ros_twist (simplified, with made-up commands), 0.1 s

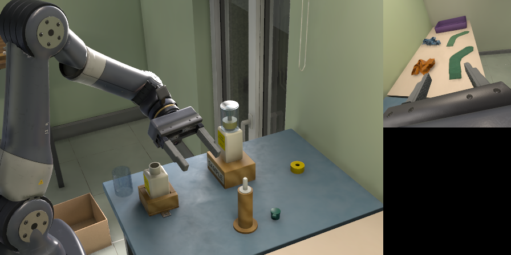R 441 -46 295, 16 -91 -38, -98 -19 5, 75. Base. Camera 65 -857 902, 35 79 -51, 90 -44 -6

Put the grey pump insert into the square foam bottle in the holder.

twist: {linear: {x: 0.134, y: 0.058, z: -0.071}, angular: {x: 0.91, y: 0.84, z: 0.82}}
gripper: {position: 0.052}
cmd_vel: {linear: {x: 0.000, y: 0.000}, angular: {z: 0.00}}
